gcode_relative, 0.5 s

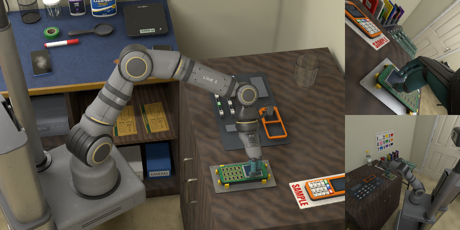R 441 -253 41, 0 0 -100, -41 -91 0, 25, tips 13 20 105, 18 58 106, 3 58 105. Base. Camera -300 -1044 1305, 37 61 -70, 85 -53 -1

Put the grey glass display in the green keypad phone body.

G91 G1 X0.6 Y-0.2 Z-2.2 A0.0 B0.0 C0.0 S19.7
M100 (thumb) 0.1 1.3 0.1
M100 (index) 0.0 -1.7 0.1
M100 (middle) 0.0 -1.8 -0.4
